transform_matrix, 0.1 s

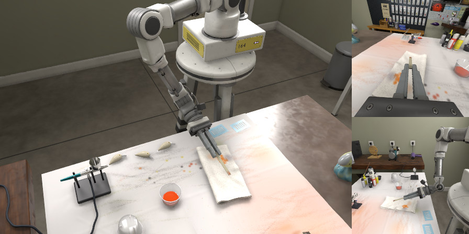R 387 -196 60, 94 10 -32, 11 -99 0, 9. Camera 967 -589 844, -69 29 -67, 39 92 0
matrix: 0.317 0.106 0.942 0.387 0.035 -0.994 0.100 -0.196 0.948 0.001 -0.319 0.060; gripper: 0.009

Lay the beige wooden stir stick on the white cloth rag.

matrix: 0.312 0.113 0.943 0.387 0.038 -0.994 0.106 -0.193 0.949 0.003 -0.315 0.058; gripper: 0.000
